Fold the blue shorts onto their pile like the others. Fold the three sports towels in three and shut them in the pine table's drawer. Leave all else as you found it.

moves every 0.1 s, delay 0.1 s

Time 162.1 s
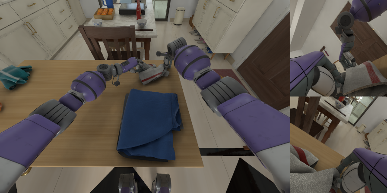C554 R537612391500600500508500600000t517547621i525559625m504551622r488554622e560564296 L497606377560571538440571463000t515460624i521444625m504445625r487444622e430577284 E500554

Rt502515493i494484494m500500501 Le509509496
Rt502512495i494486495r500498500 Lt500499500i500501500r500502500e510509496
R501497499501500500500t505523487i496478491m500496498 L499496500499499501500t500495500i500505500m500504500r500506500
R501490498502500500500t507530481i496474487m501493496 L498491498499497502500e494504494
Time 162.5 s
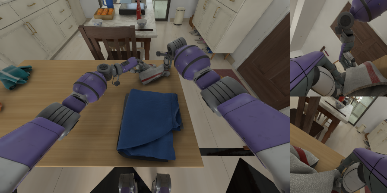C554 R536612391500600500508500600000t513549620i523559626m504551623r488552622e560564296 L497606377560571538440571463002t515462624i521445625m504445625r487444622e433580283 E500554

R501482497504500500500i498472487 L496483497498495503500i500505499r500506499e484500494
R500475494505500500500 L494478495497494504500t500495500i500506499m500504500r500504499
R500473492505500500500 L493476494496493505500t500495500m500504501r500503500
R500472491505499500500t507530480 L493477494496492505500t500494499m500504500
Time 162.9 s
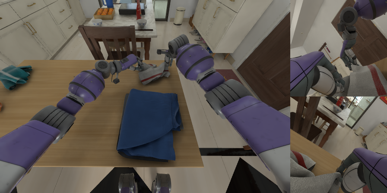C554 R537606390500600505509495599000t514550621i521559626m504551622r488551622e564566294 L495600376555574539440567457000t515459625i522448626m504449625r487451621e427579280 E500554

R499473491505499500500 L493476494495490505500t500496498i499502499m500500499r500497500
R499474489505498499500 L493477494494490504500t500498498i499501499m500499499
R499475488505498499500 L492478493494490504500t501496498i499502499m500500499
R498475486505497500500 L491479494494489504500t504470485i498518492m500508496
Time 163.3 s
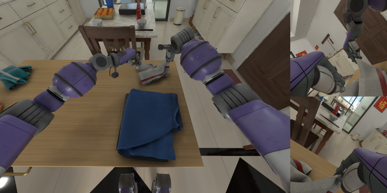C554 R536595386501599513507487599000t514550621i521559626m504551622r488551622e570568292 L492591373544580540441560445000t515458625i522448626m504450625r487451621e415570281 E500554

R497475485505497500500 L490479494494489505500t504467484i498519491m500509495e491492499
R497476484504497500500 L490480494494489505500t503480492i499513495m500505498e495494500
R497476483504498500500 L489480495494489505500t502494498i501506498m501501500e497494501
R497476481505498500500r500499500 L489481494494488505500t501501499i501502499m501499500e498494502
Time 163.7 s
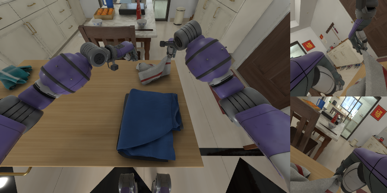C554 R536585380501598520503480598000t514550620i521560626m504551622r488551622e575569289 L488583371533586539446551433000t513453623i521448626m503451625r487449621e411566280 E500554

R497481483504498500500 L490484495495490504500t500502500i500501500m501499500
R498487488503498500500 L492488496497493503500t500500499i499502499
R498492493 L495493498498496502500t500497499i499503499m500501500
hold
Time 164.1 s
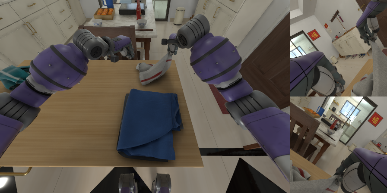C554 R534577374500597526500474597000t514550620i521560626m504551622r488550622e579569287 L483576369522590537454543423000t514457624i522448626m504450625r487449621e410564281 E500554

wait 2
L500500500
R500499500
R499497500 L500501500501501499500t500498499i500501499m500500499r500499500
R498495500501500500500 L499502499502502499500t500501500i500499500m500498500r500498500
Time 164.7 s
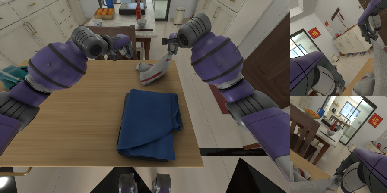C554 R534576373500597526500474597000t514550620i521560626m504551622r488550622e580569287 L483576368521591537455542422000t514457624i522448626m504450625r487449621e410564281 E500554

R497493499502500500500 L498504498502503498500t500509500i501491501m500492500r500492500
R497490499502500500500 L497505497503504497500t500505500i500497500m500496500r500497500
R497489499502500500500 L496505497504505497500t500508500i500494499m500493500r500493500
R496488499503500500500e501495503 L495505496504505497500t500503500i499499499m500497500r500498500
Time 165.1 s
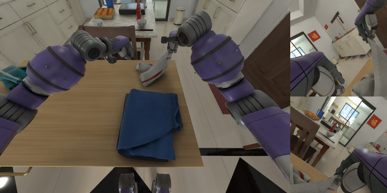C554 R533574373500596528500472596000t514550620i521560626m504551622r488550622e579569287 L482577368524589538453545424001t514461624i522444626m504446625r487445621e408565279 E500554

R496489499 L496506496503505497500t501507501i499493500m500492501r500492500
R496489499502500500500 L496506497503505496500t501503500i500497500m500497500r500497500
R496489499502500500500 L497506497504505496500t501507501i500493500m500493500r500492500
R496489499503500500500 L496505497504505497500t500501500i500499500m500499500r500499500
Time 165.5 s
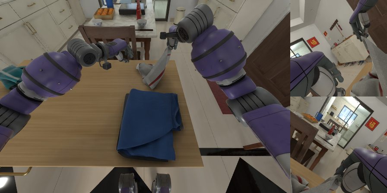C554 R532569373500595530500470595000t514550620i521560626m504551622r488550622e579567289 L481578366531586541450551430013t514467624i521439626m504439625r487439621e405566275 E500554

R496489499503500500500 L497505496504505497500t500506500i500494500m500494500r500494500
R496489499503500500500 L496505497504505497500t500501500i500499500m500499500r500499500
R496489499502500500500 L496506496504505497500t500507500i500494500m500493500r500493500
R497489499502500500500 L496505497503505497500t500501500i500499500m500498500r500499500
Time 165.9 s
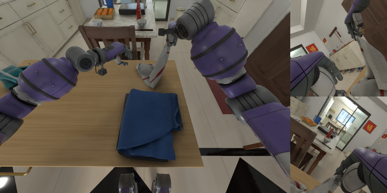C554 R530564373500594535500465594000t514550620i521560626m504551622r488550622e578566289 L480581365538581543448558438023t515472624i521434625m504434625r487433621e401565272 E500554

R497489499503500500500 L497506497503505496500t500506500i500494500m500493500r500494500
R497489499503500500500 L496505497504505496500t500501500i500499500m500499500r500499500
R496489499502500500500 L495506497504505497500t500507500i500494500m500494500r500494500
R496489499502500500500 L496505497504505497500t500502500i500499500m501499500r500499500e499504495
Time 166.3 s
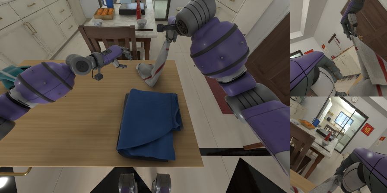C554 R529559372500592538500462592000t514550620i521560626m504551622r488550622e578565290 L478583364545577544446564444033t515477624i521429625m503429625r487429621e399563270 E500554

R496489499502500500500 L497506497503505497500t500507500i500494500m501494500r500494500e503512494
R497489500503500500500 L497505497503505497500t500501500i500499500m500499500r500499500e506517492
R497491500 L497505497503504497500t500506500i500493500m500494500r500494500e507518493
R497493500502500500500 L497503498503503498500t500510500i499490500m500490500r500490500
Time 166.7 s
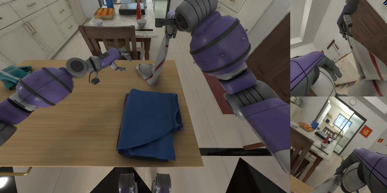C554 R527555372500591541500459591000t514550620i521560626m504551622r488550622e577563292 L477585362552573545446568451042t515482624i522425626m504425625r487424622e399567268 E500554

R498497499
Li500494500
hold
hold
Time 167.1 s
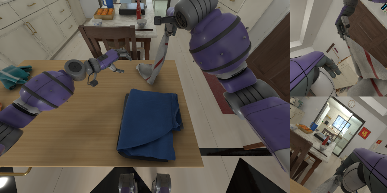C554 R527553372500591542500458591000t514550620i521560626m504551622r488550622e576563292 L476586362554571545446571455061t514491624i521415626m504415625r487415622e401571266 E500554

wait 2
R500495500501499500500 L499498499498498498500r500499500
R500489500502498500500 L497495498495496496500t501501500i500499500m500499500
R499483499503498500500 L495491496492494494500
R498480499504498501500 L494489495490493493500r500499500
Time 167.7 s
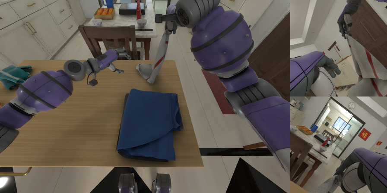C554 R527550372499590544499456590000t514550620i521560626m504551622r488550622e576562292 L476584361555571544450570449062t515492624i521415626m504414625r487414622e399569266 E500554

R498477499505497501500 L494489495489492492500t500501500i500499500m500499500
R498479499505497501500 L495490496489492492500
R499483499504497500500e504492502 L496491497491493493500e485460505
R499486499503498500500 L497492496493496494500e489466504
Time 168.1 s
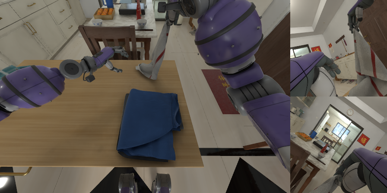C554 R526542372497587550496450587000t514550620i521560626m504551622r488550622e577560293 L474580359558571540464566434064t515493624i521414626m504413625r487413622e393558266 E500554

R500488499502498501500 L501493494494498494500e496496496
R499488499502498501500 L497494496493496495500t500501500i500499500m500499500r501499500e502526487
R499484499504498501500 L492494497491493494500e503531484
R498480499505498500500 L490491497490491493500
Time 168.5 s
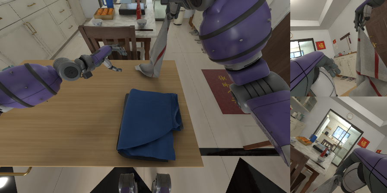C554 R525536371495585552494447585000t514550620i521560626m504551622r488550622e578557294 L473577358561570536472562427065t515493624i521413626m504413625r487413622e391555265 E500554

R499478499505497500500 L493489495489491492500t500501500r500499500
R499478499504497501500 L493489495489491492500i500499500m500499500
R499478499504497501500 L493489495489492492500t500501500
R498478499505497501500 L493489495489492492500t500501500i500499500m500499500r500499500
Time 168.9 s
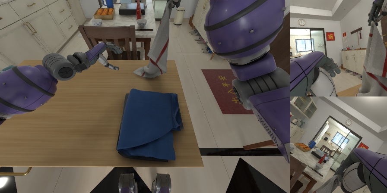C554 R525527371492581558491442581000t514550620i521560626m504551622r488550622e578554295 L469573356564569534488552416067t515494624i521412626m504412625r488412622e391562260 E500554

R498478499505497501500 L493489494488491491500
R498478499505497501500 L493489494489491491500t500501500i500499500m500499500r500499500
R498478499505497500500 L494490495489492492500t500501500
R498478499505496500500 L494490495489492492500t500502500i500499500m500499500r500499500
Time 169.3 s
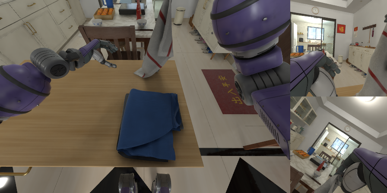C554 R524518371489577563488436576000t514550620i521560626m504551622r488550622e578551296 L467568353569566531505539408068t515495624i521411626m504411625r488411622e391564258 E500554

R499478499505497501500 L494489495489492492500t500501500
R499478499505497501500 L494489494489492492500t500501500i500499500m500499500r500499500
R498478499504497501500 L493489494489492492500r500499500
R498478499505497501500 L493489494489492492500t500501500i500499500m500499500r500499500
